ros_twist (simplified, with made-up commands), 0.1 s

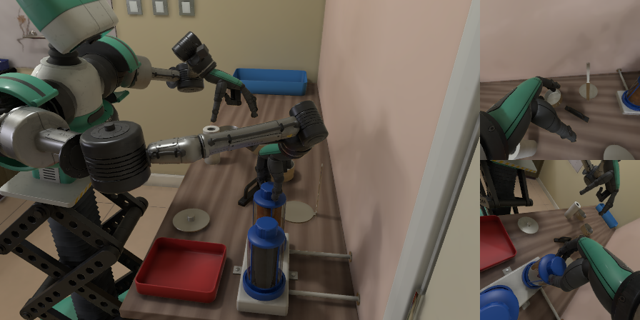R 557 -135 197, 1 -1 -100, -48 88 -1, 38, tips 19 19 125, 24 73 126, 6 72 125, -10 43 56, -22 42 51. L 441 122 260, 15 -31 -94, -90 -43 0, 96, tips 15 12 123, 23 -106 124, 6 -106 125, -10 -40 66, -21 -39 60. Base. Camera 571 -840 656, -10 87 -48, 99 12 0

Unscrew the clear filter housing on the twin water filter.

right_twist: {linear: {x: 0.000, y: 0.000, z: 0.000}, angular: {x: 0.01, y: 0.03, z: -1.93}}
right_gripper: {position: 0.042}
right_thumb: {thumb_x: -0.007, thumb_y: -0.027, thumb_z: -0.005}
right_index: {index_x: -0.004, index_y: 0.022, index_z: 0.000}
right_middle: {middle_x: 0.000, middle_y: 0.029, middle_z: -0.001}
right_ring: {ring_x: 0.000, ring_y: 0.000, ring_z: 0.000}
right_little: {little_x: 0.000, little_y: 0.000, little_z: 0.000}
left_twist: {linear: {x: 0.000, y: 0.000, z: 0.000}, angular: {x: 0.00, y: 0.00, z: 0.00}}
left_gripper: {position: 0.096}
left_thumb: {thumb_x: 0.000, thumb_y: 0.000, thumb_z: 0.000}
left_index: {index_x: 0.000, index_y: 0.000, index_z: 0.000}
left_middle: {middle_x: 0.000, middle_y: 0.000, middle_z: 0.000}
left_ring: {ring_x: 0.000, ring_y: 0.000, ring_z: 0.000}
left_little: {little_x: 0.000, little_y: 0.000, little_z: 0.000}
cmd_vel: {linear: {x: 0.000, y: 0.000}, angular: {z: 0.00}}
